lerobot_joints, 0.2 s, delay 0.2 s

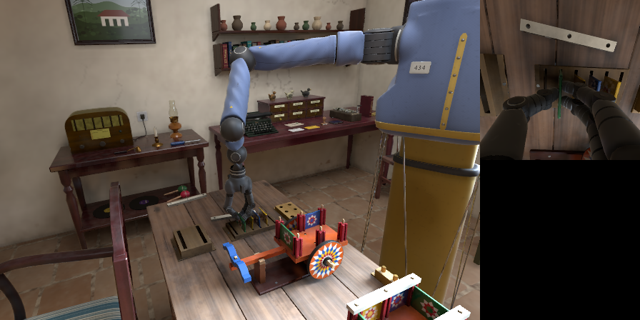R joints 88 61 -121 101 -58 -7 -29, 654 -496 70, 0 0 -100, -92 39 0, 0, tips 0 -12 176, 15 11 178, -15 11 178. Torso joints 920. Base. Camera 1353 223 676, -66 -67 -34, -70 71 -4
{"j1.pos": 88.2, "j2.pos": 61.3, "j3.pos": -121.4, "j4.pos": 101.0, "j5.pos": -57.5, "j6.pos": -7.3, "j7.pos": -29.4, "grip.pos": 0, "thumb_x.pos": 0.0, "thumb_y.pos": -11.9, "thumb_z.pos": 176.2, "index_x.pos": 15.2, "index_y.pos": 10.7, "index_z.pos": 177.7, "middle_x.pos": -15.2, "middle_y.pos": 11.2, "middle_z.pos": 177.8, "t1.pos": 920.0, "forward.pos": 0.0, "left.pos": 0.0, "turn_left.pos": 0.0}

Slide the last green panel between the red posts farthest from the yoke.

{"j1.pos": 94.1, "j2.pos": 63.5, "j3.pos": -120.9, "j4.pos": 105.2, "j5.pos": -63.0, "j6.pos": -5.6, "j7.pos": -27.4, "grip.pos": 0, "thumb_x.pos": 0.0, "thumb_y.pos": -0.4, "thumb_z.pos": 171.4, "index_x.pos": 15.2, "index_y.pos": 1.9, "index_z.pos": 174.1, "middle_x.pos": -15.2, "middle_y.pos": 2.7, "middle_z.pos": 174.3, "t1.pos": 918.3, "forward.pos": 0.0, "left.pos": 0.0, "turn_left.pos": 0.0}
